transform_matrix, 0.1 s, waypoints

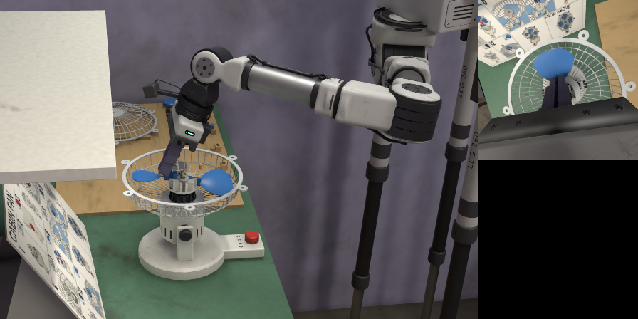R 783 -15 204, 36 -14 -92, -37 -93 -1, 3. Base. Camera 1358 1205 930, -46 -76 -46, -87 50 4
matrix: 0.855 -0.372 0.362 0.783 -0.345 -0.928 -0.139 -0.015 0.388 -0.006 -0.922 0.204; gripper: 0.003
base: 0.000 0.000 0.000

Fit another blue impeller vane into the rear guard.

matrix: 0.855 -0.372 0.361 0.783 -0.345 -0.928 -0.139 -0.015 0.387 -0.006 -0.922 0.202; gripper: 0.000
